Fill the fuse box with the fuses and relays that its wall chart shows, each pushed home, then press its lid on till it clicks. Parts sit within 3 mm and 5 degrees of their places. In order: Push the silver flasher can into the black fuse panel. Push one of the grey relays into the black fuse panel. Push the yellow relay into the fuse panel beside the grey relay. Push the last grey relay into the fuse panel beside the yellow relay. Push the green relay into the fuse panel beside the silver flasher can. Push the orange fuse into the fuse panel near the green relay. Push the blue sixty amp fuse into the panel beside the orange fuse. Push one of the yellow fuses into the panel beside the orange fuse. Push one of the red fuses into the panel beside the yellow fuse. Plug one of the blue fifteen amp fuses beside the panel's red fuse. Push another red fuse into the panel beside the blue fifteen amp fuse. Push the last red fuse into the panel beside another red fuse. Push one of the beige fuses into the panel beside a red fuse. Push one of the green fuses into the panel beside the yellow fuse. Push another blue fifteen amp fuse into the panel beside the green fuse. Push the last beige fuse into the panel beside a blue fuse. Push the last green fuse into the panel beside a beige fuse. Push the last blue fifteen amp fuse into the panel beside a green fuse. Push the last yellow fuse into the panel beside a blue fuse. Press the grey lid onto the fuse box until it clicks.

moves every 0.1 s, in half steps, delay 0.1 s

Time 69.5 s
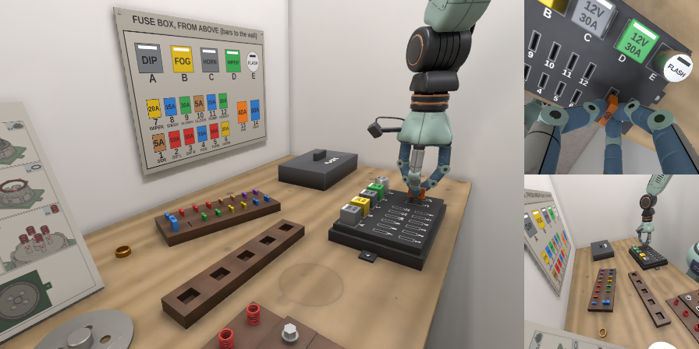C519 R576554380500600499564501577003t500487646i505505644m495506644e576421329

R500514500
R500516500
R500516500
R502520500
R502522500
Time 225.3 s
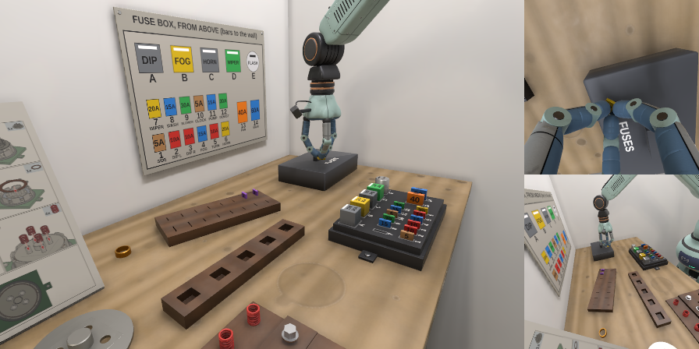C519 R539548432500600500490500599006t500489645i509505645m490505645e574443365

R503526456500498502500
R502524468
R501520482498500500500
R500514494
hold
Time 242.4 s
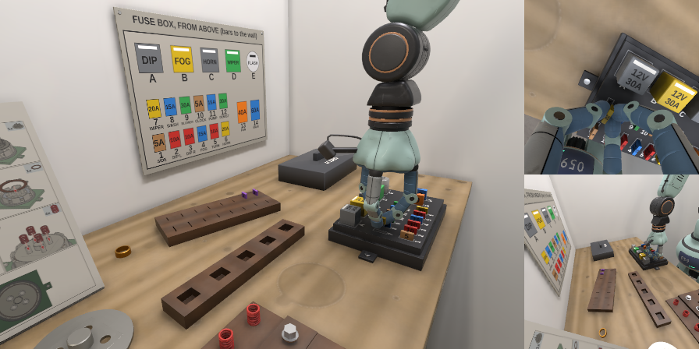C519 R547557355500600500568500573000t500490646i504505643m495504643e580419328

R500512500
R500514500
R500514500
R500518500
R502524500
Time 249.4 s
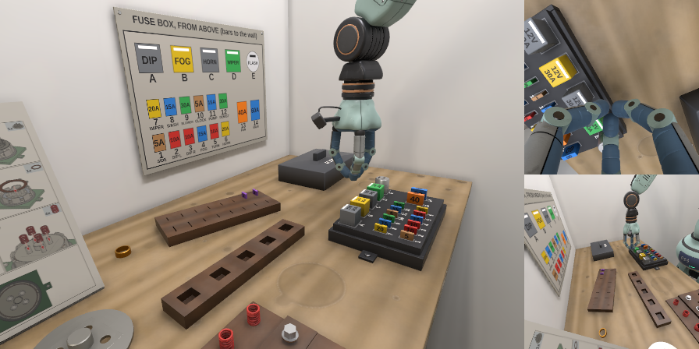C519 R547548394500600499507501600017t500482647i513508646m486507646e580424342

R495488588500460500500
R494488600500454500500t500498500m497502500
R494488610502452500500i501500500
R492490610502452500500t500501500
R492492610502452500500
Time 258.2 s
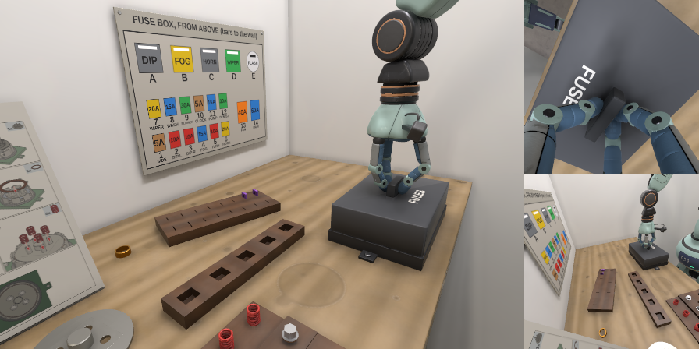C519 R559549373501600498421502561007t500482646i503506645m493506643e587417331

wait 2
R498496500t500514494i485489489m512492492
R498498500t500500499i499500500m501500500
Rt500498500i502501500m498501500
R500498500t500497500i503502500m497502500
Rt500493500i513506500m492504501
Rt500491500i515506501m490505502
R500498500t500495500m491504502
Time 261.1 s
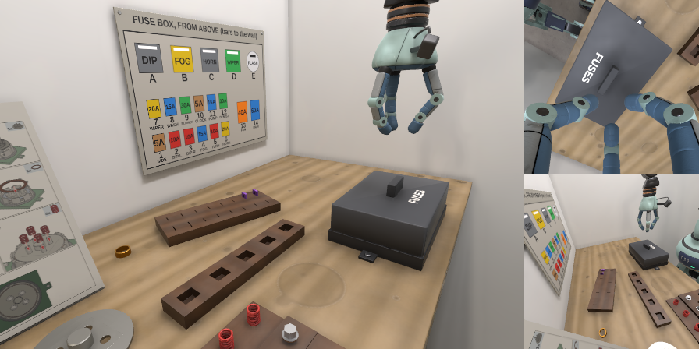C519 R559521373501600498421502561034t500475647i522512647m479512646e600411314

hold
hold
hold
hold
hold
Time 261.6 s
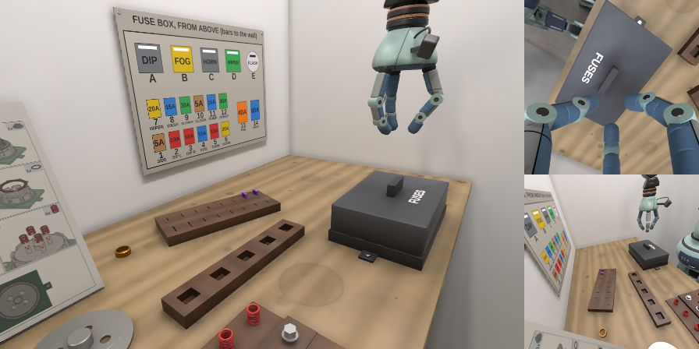C519 R559521373501600498421502561034t500475647i522512647m479512646e600411314

done
